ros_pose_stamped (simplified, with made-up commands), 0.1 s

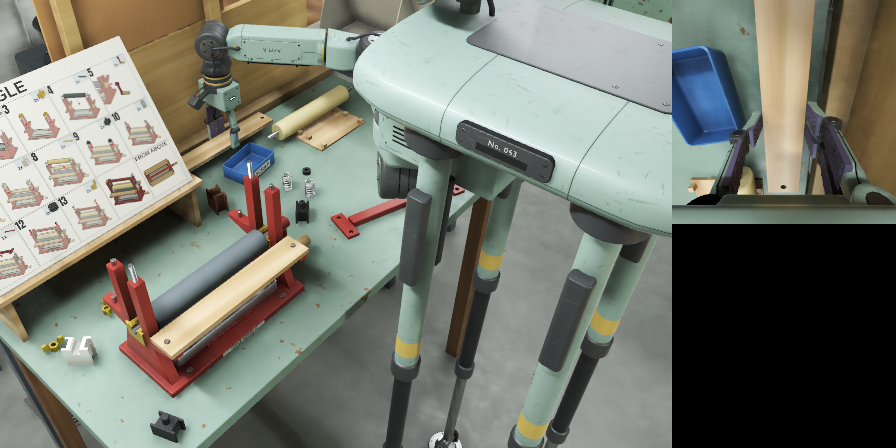R 790 -50 41, 0 0 -100, 100 1 0, 51. Base. Camera -256 751 928, 48 -56 -67, -76 -65 0
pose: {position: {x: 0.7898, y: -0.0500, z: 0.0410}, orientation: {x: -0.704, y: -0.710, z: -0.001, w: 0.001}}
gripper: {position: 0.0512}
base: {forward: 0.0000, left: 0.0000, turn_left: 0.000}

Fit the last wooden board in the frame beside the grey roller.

pose: {position: {x: 0.7778, y: -0.0485, z: 0.0760}, orientation: {x: -0.705, y: -0.710, z: -0.001, w: 0.002}}
gripper: {position: 0.0418}
base: {forward: -0.0001, left: 0.0000, turn_left: 0.000}
